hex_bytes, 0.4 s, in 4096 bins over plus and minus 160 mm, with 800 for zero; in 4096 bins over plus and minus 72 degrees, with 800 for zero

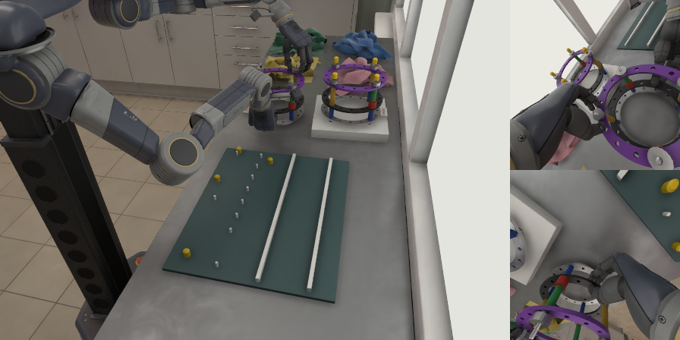R 27 589 1035, 19 31 93, -6 95 -30, 0, tips 15 39 123, 23 54 125, 6 52 126, -10 43 56, -22 42 51. L 108 504 1166, 1 100 0, -74 1 68, 30, tips 15 -24 124, 24 -69 126, 7 -70 125, -10 -40 64, -22 -39 60. Base. Camera 641, -3 62 79, 100 4 0

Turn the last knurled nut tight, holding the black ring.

800800800800800800FFF80080080080080080080080080080080080080080080082880D6D57F28077F2A327FC81B8008017D97F38097EE80080080080F800800800800800800
